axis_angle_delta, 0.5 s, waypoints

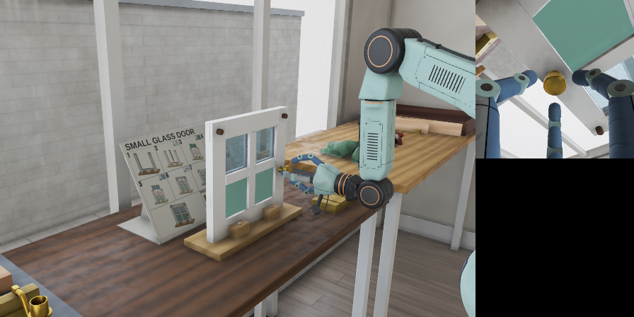R 586 40 146, 97 25 0, -9 37 92, 50, tips 0 -33 147, 29 16 146, -29 17 147. Base. Camera -266 849 525, 78 -56 -28, -58 -81 1

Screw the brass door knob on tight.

position: -6.6 -1.6 0.0; index: 0.0 0.0 0.0; middle: 0.0 0.1 0.0
base: 0.0 0.0 0.0
